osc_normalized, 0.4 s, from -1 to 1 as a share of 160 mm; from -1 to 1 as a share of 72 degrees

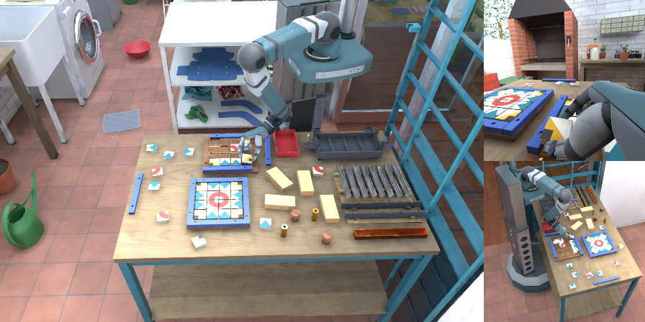R 217 -353 52, 63 -41 -66, -35 -91 24, 23, tips 15 19 124, 15 70 125, 7 44 65. Base. Camera 1234 -684 1067, -69 21 -70, 29 96 0

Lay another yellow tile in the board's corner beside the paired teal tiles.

[0.000, -0.002, -0.068, -0.003, 0.003, -0.003, 0.85, 0.000, 0.000, 0.000, 0.000, 0.000, 0.000, 0.000, 0.000, 0.000, 0.000, 0.000, 0.000]
